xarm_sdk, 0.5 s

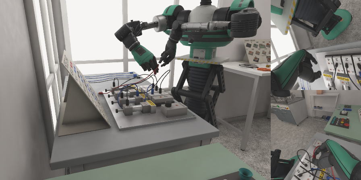R 467 -18 188, -60 6 -80, 33 93 -18, 1, tips 14 37 124, 16 60 127, 7 45 62, -10 43 56, -22 42 51. L 276 -110 182, 63 -37 -69, 77 17 61, 15, tips 15 -26 124, 15 -67 125, 7 -43 74, -10 -40 66, -21 -39 59. Base. Camera 1162 488 365, -70 -64 -31, -67 74 0
right.set_servo_cartesian([466.9, -18.3, 188.3, -167.5, -35.5, 153.0])
right.set_gripper_position(5)
right.move_thumb(14.2, 36.8, 124.3)
right.move_index(15.7, 59.5, 126.5)
right.move_middle(6.7, 45.2, 62.3)
right.move_ring(-10.0, 43.0, 55.9)
right.move_little(-21.7, 41.8, 51.0)
left.set_servo_cartesian([276.0, -110.4, 181.7, 138.5, 23.1, 83.5])
left.set_gripper_position(129)
left.move_thumb(15.1, -25.9, 124.2)
left.move_index(15.1, -67.4, 125.2)
left.move_middle(6.6, -43.5, 74.2)
left.move_ring(-9.7, -40.5, 66.4)
left.move_little(-21.4, -39.3, 59.4)
base.move(0.0, 0.0, 0.0)

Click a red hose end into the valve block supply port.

right.set_servo_cartesian([455.5, 10.6, 118.7, -179.6, -39.9, 170.4])
right.set_gripper_position(0)
right.move_thumb(17.0, 54.9, 117.9)
right.move_index(19.4, 37.4, 117.9)
right.move_ring(-10.1, 43.3, 55.7)
right.move_little(-21.3, 41.6, 51.4)
left.set_servo_cartesian([275.9, -110.1, 181.9, 138.5, 23.1, 83.5])
left.set_gripper_position(130)
left.move_thumb(14.6, -25.4, 124.8)
left.move_index(14.9, -67.1, 125.1)
left.move_middle(6.5, -43.4, 74.1)
left.move_ring(-9.7, -40.5, 66.5)
left.move_little(-21.0, -39.4, 59.0)
